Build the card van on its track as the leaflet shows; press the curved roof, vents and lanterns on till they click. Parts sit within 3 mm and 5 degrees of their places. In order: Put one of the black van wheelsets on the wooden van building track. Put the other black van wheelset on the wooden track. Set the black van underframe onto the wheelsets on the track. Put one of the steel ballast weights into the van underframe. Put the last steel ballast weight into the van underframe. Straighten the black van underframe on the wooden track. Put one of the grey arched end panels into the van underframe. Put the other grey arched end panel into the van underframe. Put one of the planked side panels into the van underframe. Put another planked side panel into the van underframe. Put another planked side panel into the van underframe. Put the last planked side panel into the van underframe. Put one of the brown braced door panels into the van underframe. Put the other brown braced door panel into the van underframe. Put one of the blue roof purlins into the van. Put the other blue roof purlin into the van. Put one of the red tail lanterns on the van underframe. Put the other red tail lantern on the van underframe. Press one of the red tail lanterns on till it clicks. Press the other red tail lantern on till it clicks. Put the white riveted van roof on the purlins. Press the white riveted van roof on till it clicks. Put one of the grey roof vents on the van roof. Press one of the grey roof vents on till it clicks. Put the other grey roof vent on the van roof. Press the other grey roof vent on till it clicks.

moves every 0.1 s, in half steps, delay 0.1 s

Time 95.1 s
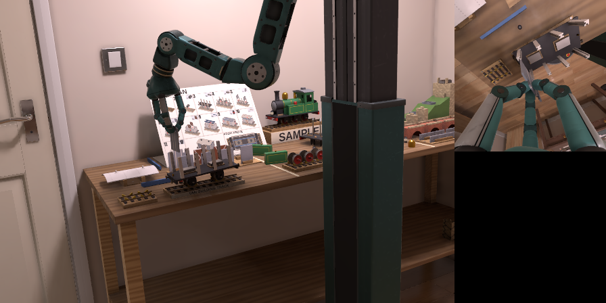C513 R457557585516598486582479446002t500493653i510506654m492504652e521519566

hold
hold
R502498500
hold
R500502496502498498500
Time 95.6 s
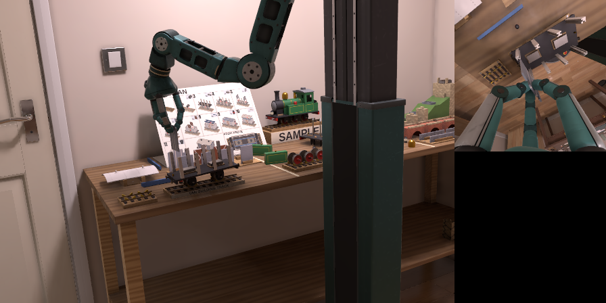C513 R457556585518597486581477445002t500493653i510506654m492504652e520518566

R500504494
hold
hold
hold
R502482504500502500500
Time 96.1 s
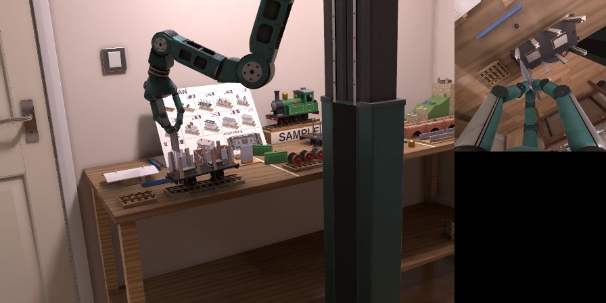C513 R457557584519597487581477446002t500493653i510506654m492504652e520518566

R507466514502508500500
R528470552506528500500
R550484591508548501500
R566494612508560501500
R570498615508564499500
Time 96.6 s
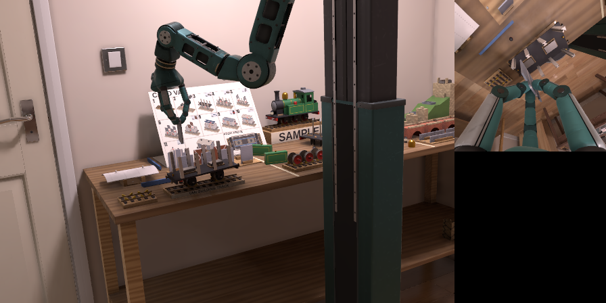C513 R464551597515598487565480427002t500493653i510506654m492504652e522519569

R568502616508564499500
R566506616508564499500
R564512614506562500500
R564520614506560500500
R564528614504558500500
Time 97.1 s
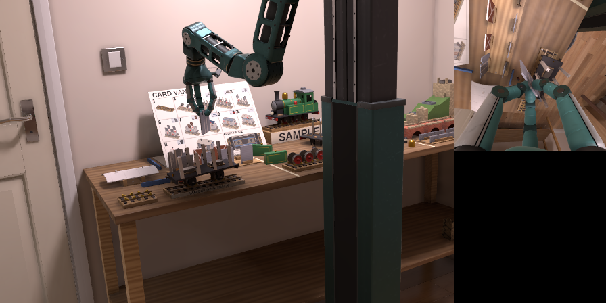C513 R481553627507599485515484402002t500493653i510506654m492504652e525518579

R564534614504558500500
R564540612502554500500
R562544610502552502500
R560546608502548502500
R557552602500544502500
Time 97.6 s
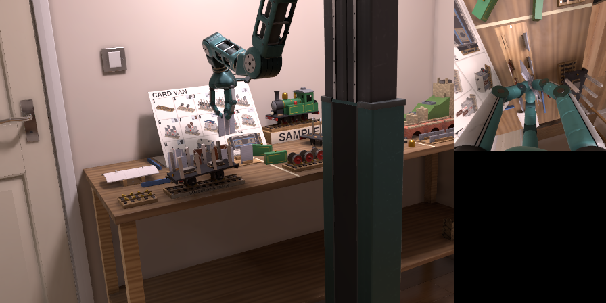C513 R498563656498599484466485407002t500493653i510506654m492504652e526512595

R543570575500532500500
R525586546502520500500
R509580519502508500500
R500560506
R498532498502500500500
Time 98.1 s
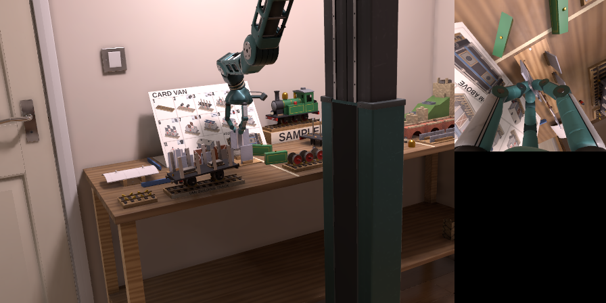C513 R506581671494599484448483416002t500493653i510506654m492504652e525505606

hold
hold
hold
R502506502498500504500
R504510502496500506500
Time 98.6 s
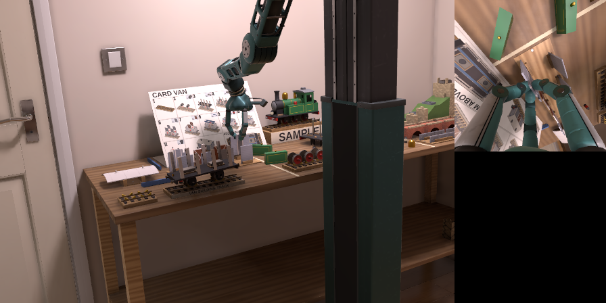C513 R506584671494599485448484416002t500493653i510506654m492504652e525505607

R504508502496500504500
R500506500
R500506500
R500506500
hold
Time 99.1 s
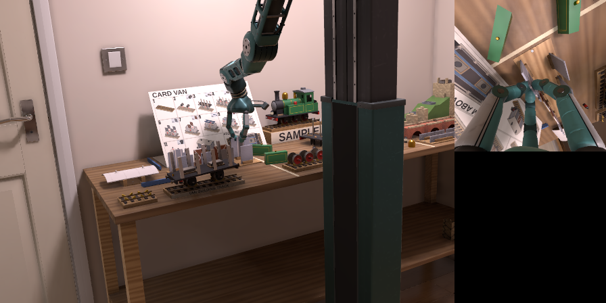C513 R506586671491598483448481417002t500493653i510506654m492504652e525503608

hold
hold
R498504498502500498500
R498506498504500496500
R496508498504500496500
R496506498502500496500
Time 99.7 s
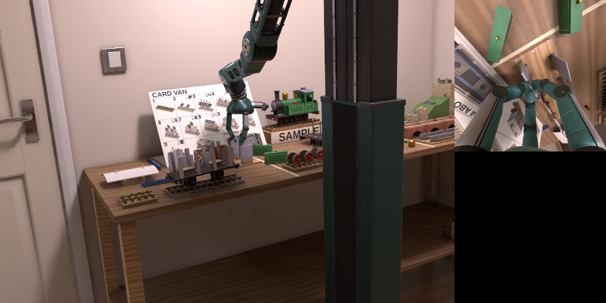C513 R506587671493599485448483416002t500493653i510506654m492504652e525503608

hold
hold
Ri494495496m503497498
hold
Rt500503499i495496497m502498499
Rt500501500i498499500m501499500
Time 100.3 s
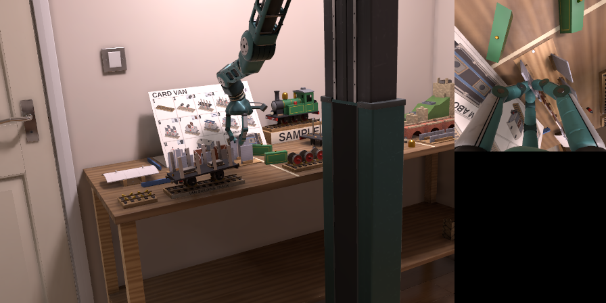C513 R506588670495599485448484416002t500493653i510506653m492504652e524503609

Rt500499500i501500500m499500500
Rt500499500i501501500m499501500
Rt500498499i501501499m498501499
Rt500497500i502501500m497501500
Rt500493500i504502499m495503500
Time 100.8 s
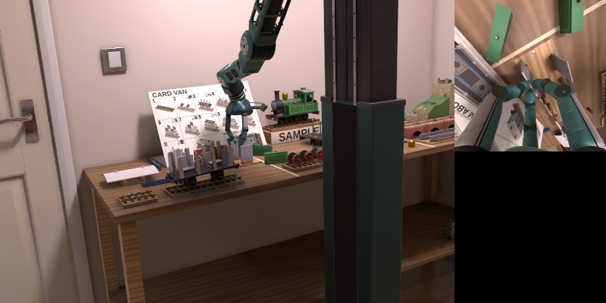C513 R506588670495599485448484416006t500491653i512507654m491505652e524503608

Rt500492500i505503499m494504500
Ri503502499
Ri501501500
hold
hold
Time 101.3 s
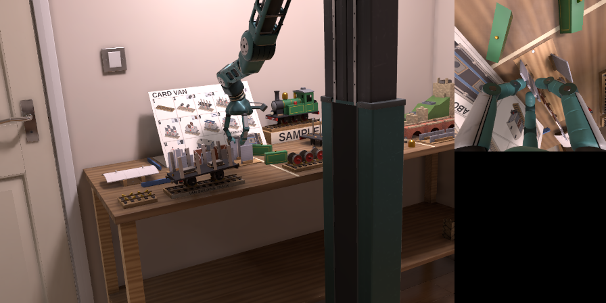C513 R506588670495599485448484416020t500482652i516509653m485509652e524503608

R500498500
R500492500
R500484498i499500499
R500474498
R500468500
R500478500
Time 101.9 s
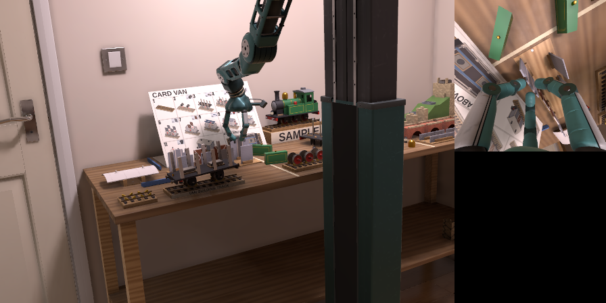C513 R506583670495599485448485416019t500482652i515509652m484509652e525505606

hold
hold
hold
R500492498t500494500i505503500m495503500
R500484494t500488500i510506500m490506500
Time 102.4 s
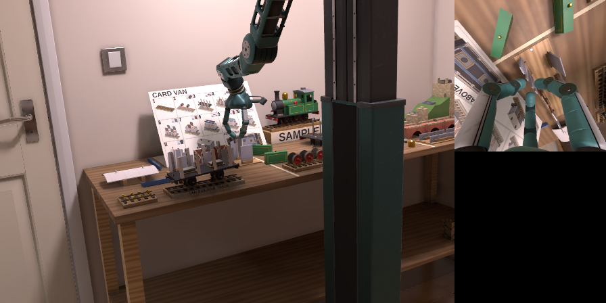C513 R506582670495599485448484416021t500481653i516509652m484509652e525505606

R495480480502496500500t500484500i514508501m486508501
R490478467502492498500t500483500i516509501m484509501
R485478455504490500500t500482500i517510500m484509500
R483478451504488500500t500482500i517510500m483510500
R485482451502488500500t500482500i517510500m483510500
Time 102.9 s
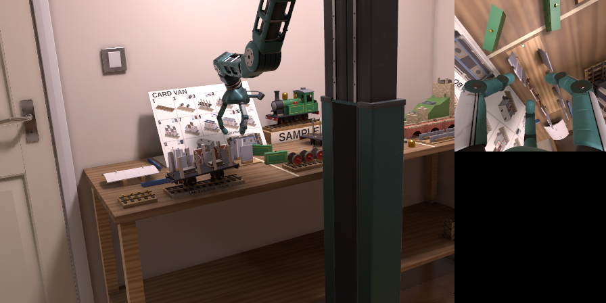C513 R503576662496599488453487413072t500455653i538522653m462522653e527512595

R485480453502488500500t500482500i516509500m483510500
R485482453502488500500t500482500i516509500m484509500
R483482453502488500500t500482499i516509499m484509499
R483480451502488500500t500487499i512507499m488507499
R485480451504486500500
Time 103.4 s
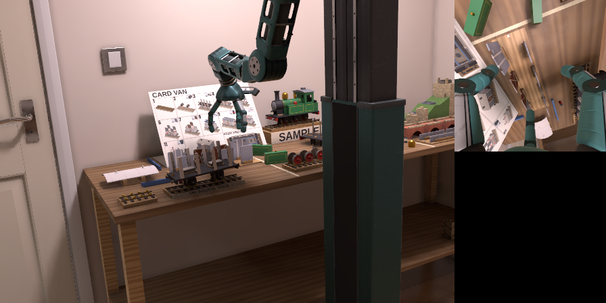C513 R499571649498599490463490408127t500427652i562536653m438536653e529517584

R485482451502486500500t500497500
R483484451502486500500
R483486451502486500500
R485488451502484498500
R483488451502484498500
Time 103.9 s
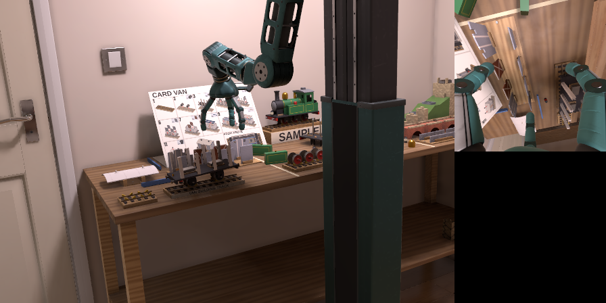C513 R494566636500600493476493403134t500424652i565537652m435537652e532520574

R482490449502484500500
R482490449502482500500
R484492449502482500500
R482494449502482500500
R482496449502482500500
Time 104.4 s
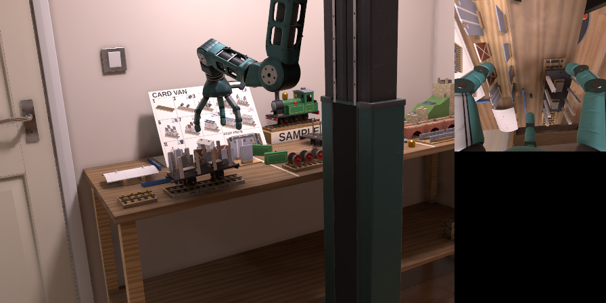C513 R490564623501600496492496400134t500424652i565537652m435537652e536522567

R482498449502480498500
R482500449502480498500
R482502449502480500500
R482502449502480500500
R482502449502478498500
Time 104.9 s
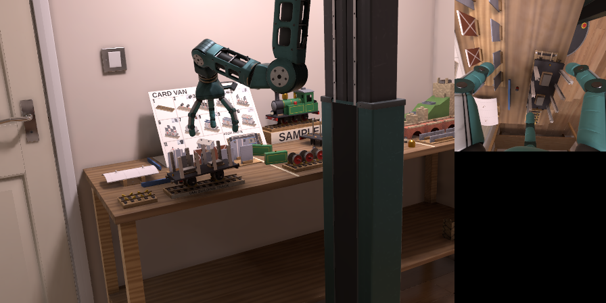C513 R485564610503600499510498401134t500424652i565537652m435537652e541522561

R482502449502478498500
R482504449502478498500
R482504449502478500500
R482504449500476500500
R484506449500476498500
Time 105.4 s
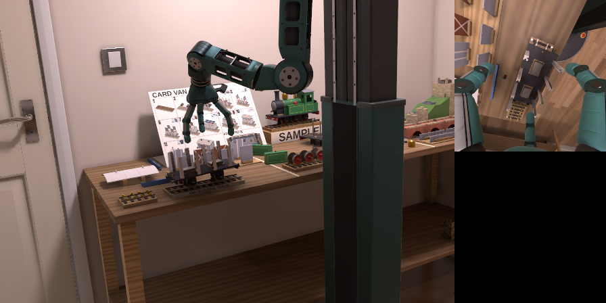C513 R481565596505600502530500405134t500424652i565537652m435537652e544523559

R485510455500480498500
R487516463502484498500
R492518478500490498500
R497518492
R500512498
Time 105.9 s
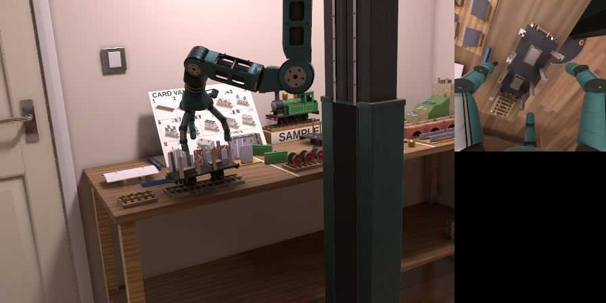C513 R478569588507600503542500409134t500424652i565537652m435537652e545523558

hold
hold
hold
R500526500500500502500
R500552500
R500568500
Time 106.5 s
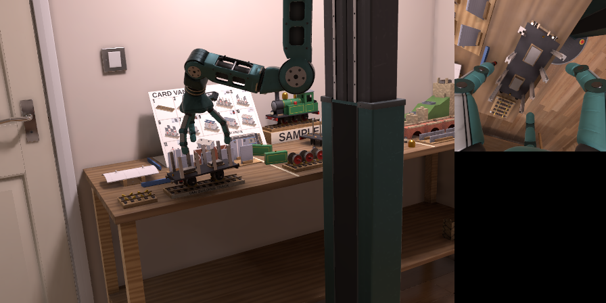C513 R478573588506600503542500409134t500424652i565537652m435537652e547523558

R498568500
R500562500
R500550500
R500534500
R500522500
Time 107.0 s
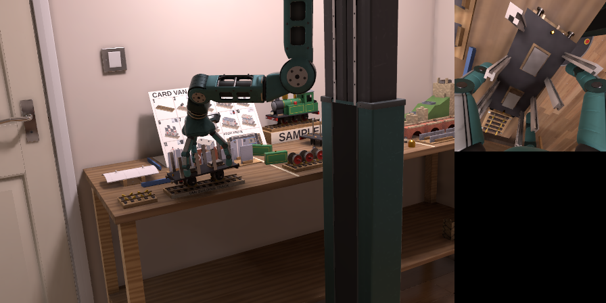C513 R478589588506600503542500409134t500424652i565537652m435537652e546523558

R500510500
hold
R500500500
hold
Rt500506500i497498500m503498500
Rt500511500i492495500m508495500
Rt500514500i489494500m511494500
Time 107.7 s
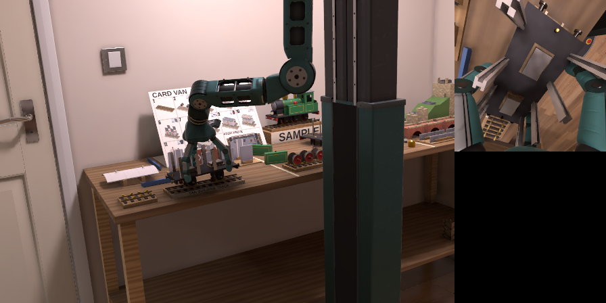C513 R478590588506600503542500409125t500430652i562536652m438536652e546523558

Rt500509500i490494500m511494500
Rt500495500i500500501m505497500
Rm506497501
Rm506497501
hold
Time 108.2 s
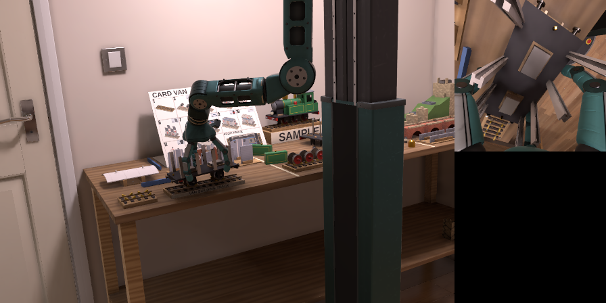C513 R478590588506600503542500409120t500428652i559534653m443533652e546523558

Rt500506501i498499500m504498501
Rt500510501i493496501m509495501
Rt500512501i489493501m513493501
R500500502500500500500
Rt500510500
hold
Ri494496500m512493500
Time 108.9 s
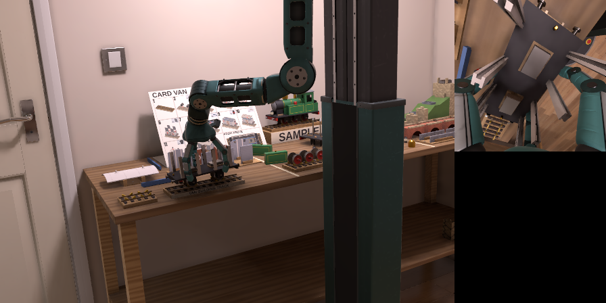C513 R478591588506600502542500409113t500432652i554531653m445532653e546523558

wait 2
R502496502498500504500
R502492504496500506500
R502488504497500508500
R502486502t500510501m510493500
R502488502500500504500m509493500
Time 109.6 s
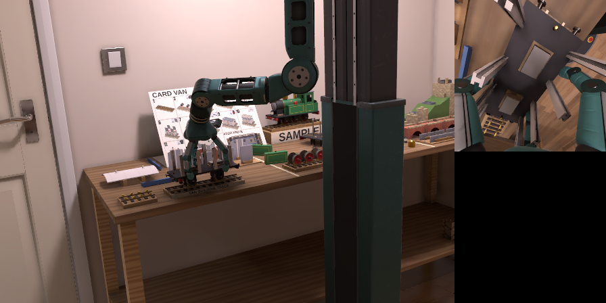C513 R479589588501600500543499410112t500432652i554531653m446531652e549523558

Ri495496500m509493500
R500498500i495496500m509493500
Ri495496500m509493500
R500498498i496496500m508493500
R501500492508500503500i496496500m508492500
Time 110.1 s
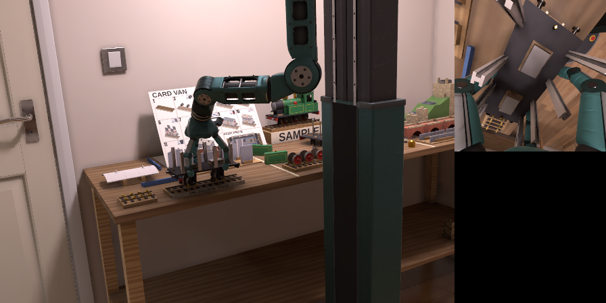C513 R479588589500600500543500410112t500431652i553531653m446531652e550523557

R503502488517500507500i496496500m508492500
R505508490515498507500i497496500m508492500
R504512496i497496500m508492500
R500506500502500502500i497495500m507492500
R496502504500502500500i497495500m507491500
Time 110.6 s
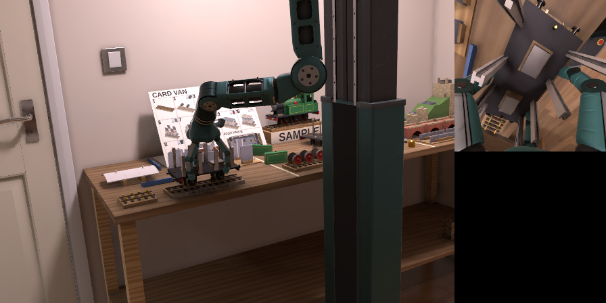C513 R479590587496600509543509410112t500431652i553531653m446531652e553522557

R496500506494500496500i497495500m507491500
R498500506487500493500i497495500m507491500
R498500504487500493500i497495500m507491500
R498502504492500495500i498495500m507491500
Ri498495500m507491500
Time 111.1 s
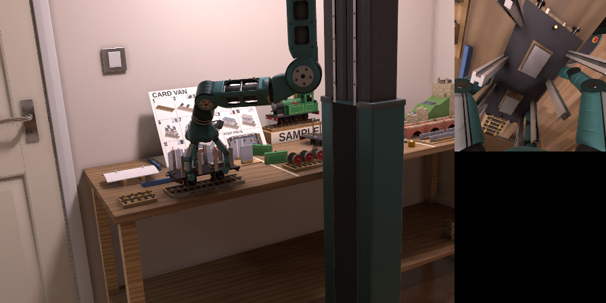C513 R479591588501600501543501410112t500431652i553531653m446531652e549523558

Ri498495500m507491500
R502498500500498500500i498495500m507491500
Ri498495500m507491500
R500500500500500500500i498495500m506491500
Ri499495500m506491500
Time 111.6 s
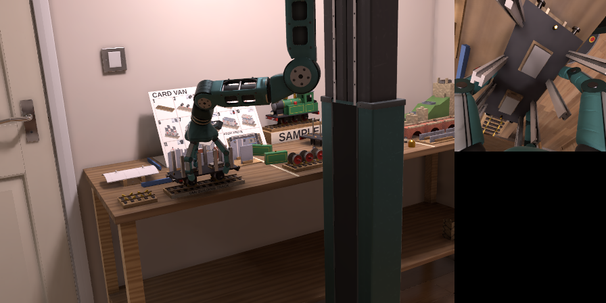C513 R479591588501600500544499410112t500431652i553531653m446531652e549523558

R500498500i499495500m506491500
R500500500t500508501i499496500m505493500
Rt500503500i500499500m502498500
Rt500499500i501500500m499500500
Rt500499500i501501500m499501500
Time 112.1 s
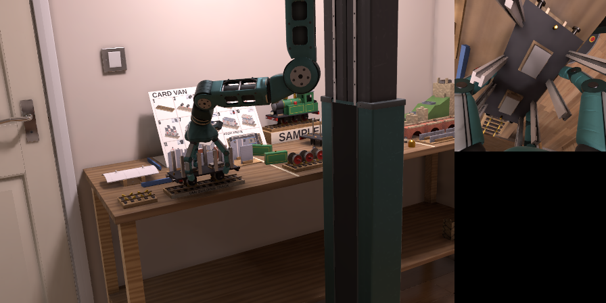C513 R479591588501600500543500410115t500429652i554531653m444532652e549523558

Rt500498500i502501500m499501500
Rt500498500i503501500m498501500
Rt500495500i506504500m494504500
Ri508505500m490506500
Rt500499500m493504500
Rm497502500
hold
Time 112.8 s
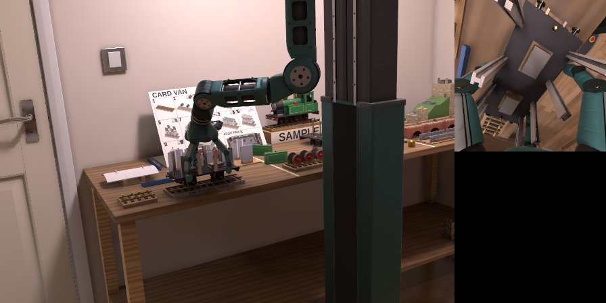C513 R479591588501600500543500410131t500426652i563536653m436537652e549523558

Rt500501500m501500500
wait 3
R500492500
R500482500
R502468500
R500454500
R500442500
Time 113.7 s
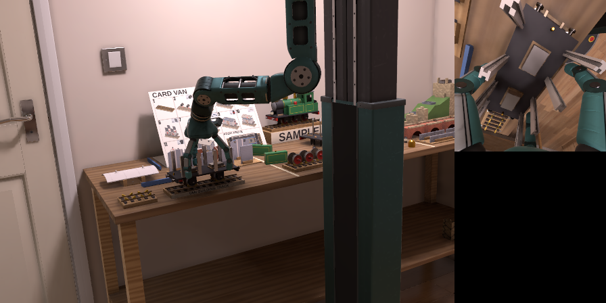C513 R479586588501600500543500410130t500426652i563536653m436537652e550523557

R500434500
R500438500
R500448500
R500470500
R500488500
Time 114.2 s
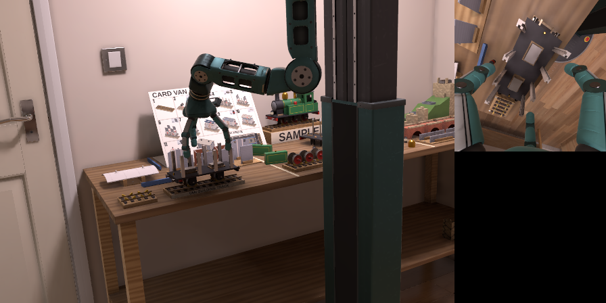C513 R479571588501600500543500410130t500426652i563536653m436537652e549523557

hold
hold
R500492502t500503500i499499499m503498500
R502482504498504500500t500509500i494497499m508495500
R505476516498510500500t500512500i491495499m511494500
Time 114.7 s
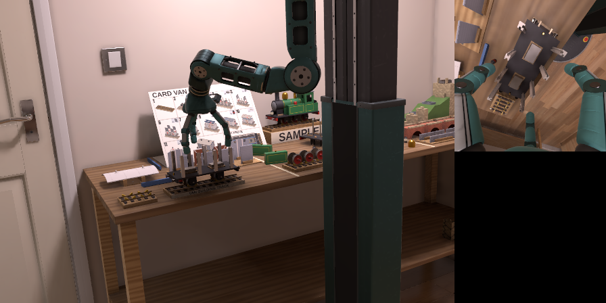C513 R479569588501600500543500410128t500428652i562536653m438536652e549523558

R510476531500514500500t500510500i490494500m511494500
R513482545500520498500t500506500i489494500m511494500
R518488553500526498500t500504500i489493500m511494500
R518492557500528500500t500505500i489494500m511494500
R520494559502526500500t500507500i489494500m511494500
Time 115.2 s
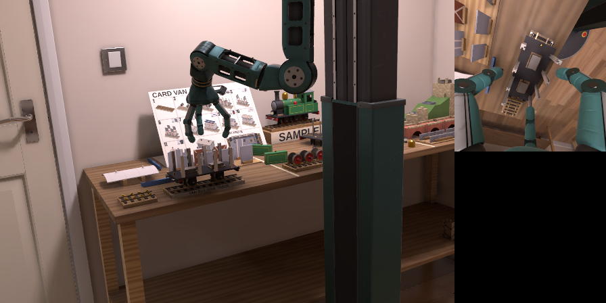C513 R482565598502600499527498404094t500441652i547527652m454526652e545523559

R520496561502526500500t500508500i489494500m511494500
R518496561500526500500t500509500i490494500m510494500
R518496559500526498500t500510500i490494500m510494500
R518496559500526498500t500512500i490494500m510494500
R520500559500524498500t500512500i490494500m510494500
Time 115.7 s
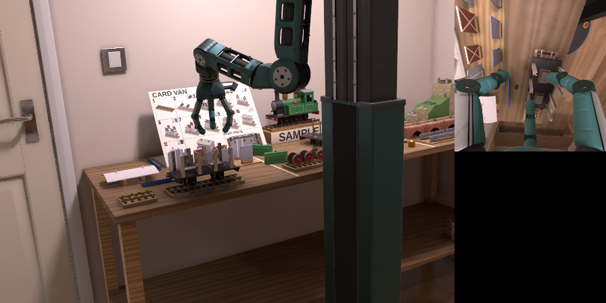C513 R487564614502600498503498400062t500454652i532518652m469518652e539522563

R520502559502524500500t500511500i490494500m510494500
R520504559502522500500t500511500i490494500m509495500
R518506559502522500500t500511500i496498500m504498500
R518508559500522500500t500511500i496498500m503498500
R520510559500520498500t500503500
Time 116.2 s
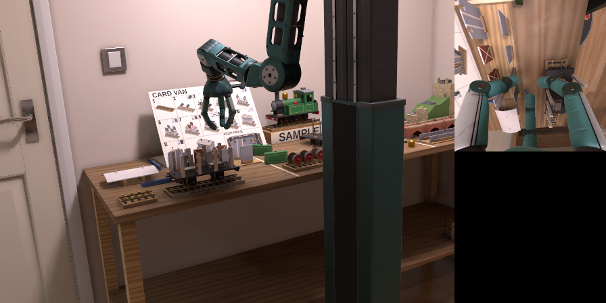C513 R492565630501600498482498402032t500472652i520511652m481511652e534521570

R520512559500520498500t500501499i493496498m507496498
R518514559502520500500t500501500i499499500m501500500
R518516557502518500500t500504500
R518518555500516498500t500503501
R518520557500516498500t500504501
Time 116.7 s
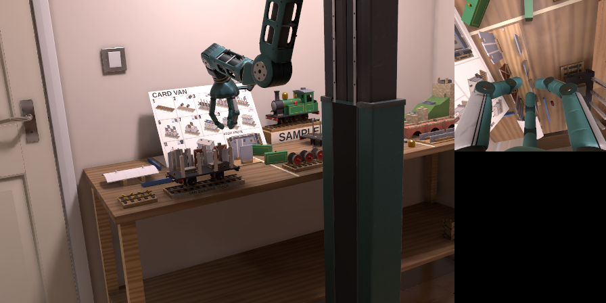C513 R497568645501600497465498406024t500477652i517510652m483510652e530518580

R518520557500516500500t500501500i497498499m503498499
R520522557502516500500t500502500i501500500m499500500
R518522555502516500500
R518522555500516500500
R518520553500514500500
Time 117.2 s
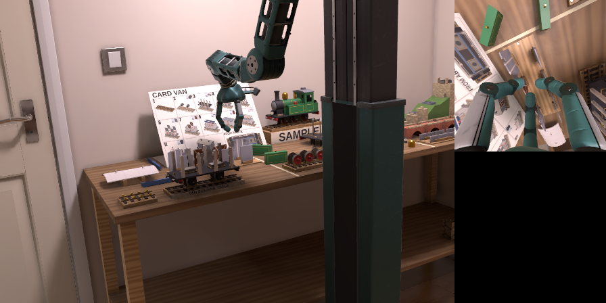C513 R502574660501600497452498412023t500480652i517510652m483510652e526514591

R517524549500512500500
R513526543502510498500
R508526528502506498500
R503522510
R502514500
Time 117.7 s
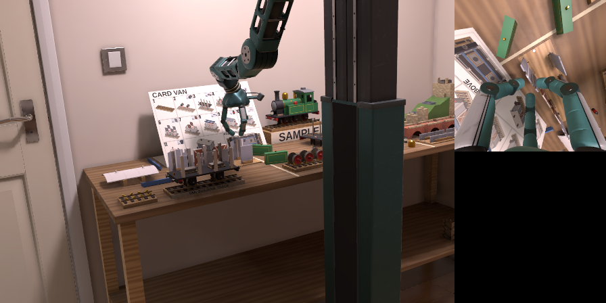C513 R506581670502600496444498417024t500480652i518510652m482510652e524508601

hold
hold
R500514500500500502500t500503500i498499500m502499500
R498528500t500505500i496498500m504498500
R500530500500500502500t500505500
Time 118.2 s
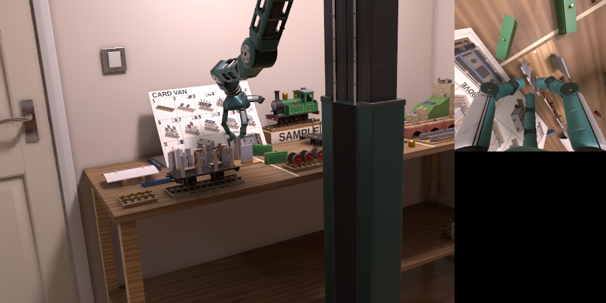C513 R506584670501600497444498417022t500482652i517510652m483510652e524508602

R500522500t500505500i496498500m504498500
Rt500505500i496498500m504498500
Rt500505500i496498500m504498500
Rt500505500i496497500m504498500
Rt500505500i496497500m504497500
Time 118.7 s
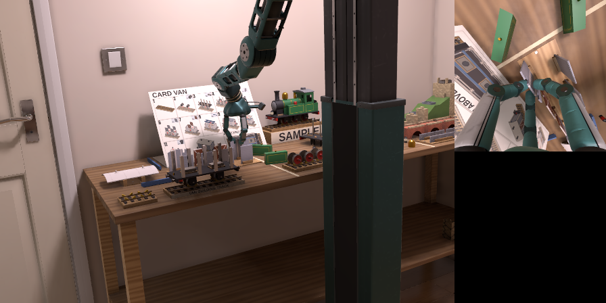C513 R506588670501600497444498417008t500489653i512507653m489507652e524507602

Rt500501500i499500500m504497500
Rt500499500m505497500
Rm505497500
Rt500505498i494497497m503498497
Ri493496497m504498497
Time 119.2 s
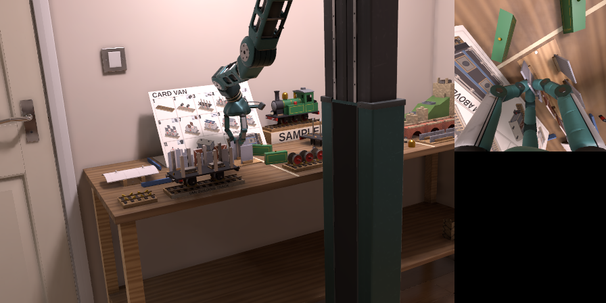C513 R506588670501600497444498417004t500490653i512507653m493504654e524507602

R500502500
hold
hold
R500480498
R500458500
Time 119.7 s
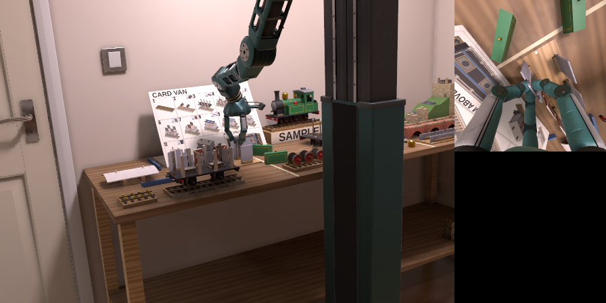C513 R506588670501600497444498417003t500492653i510506653m493504653e524507602

R500428500
R498404496
R484396471500490500500
R468404444498476500500
R454434413496460500500
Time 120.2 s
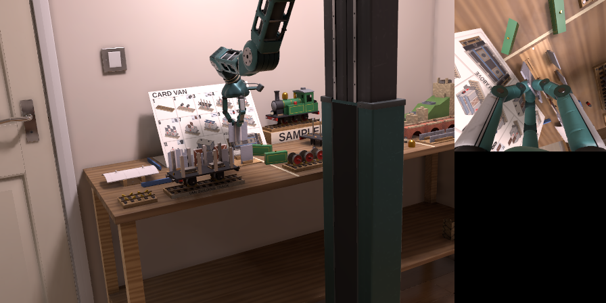C513 R503566667500600498448498414003t500492653i510506653m493504653e526512594

R440462392496450498500
R436482380496444498500
R434488382496442500500
R436490382496440502500
R434490382496438502500
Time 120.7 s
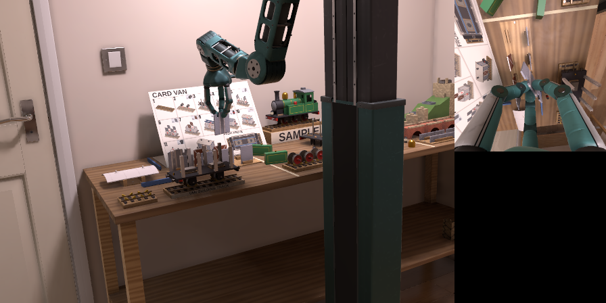C513 R488557639503600496492496400003t500492653i510506653m493504653e528519576

R434492380496436502500
R434492380494434502500
R434492380494432502500
R434492382494432502500
R432490382494432502500m503498498
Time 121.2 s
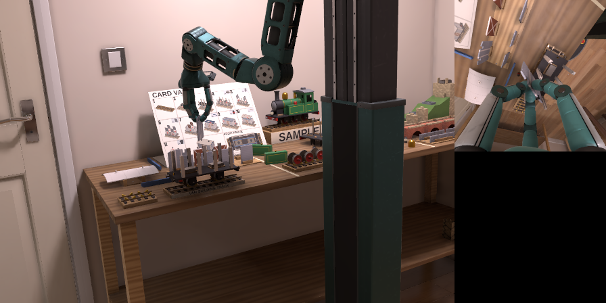C513 R471554608504600495549494413003t500492653i510506653m493504653e531521566

R436492386494434502500
R448504409494448502500
R464516438496464502500
R482516469496482502500
hold
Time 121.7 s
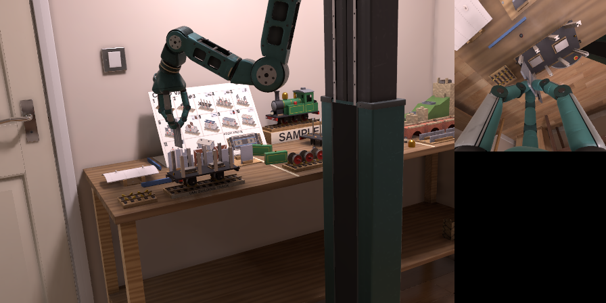C513 R458555585505600495583492444003t500492653i510506653m493504652e529521563

hold
R500500500
R498500498500500500500
R498504496506498498500
R498508496510498497500
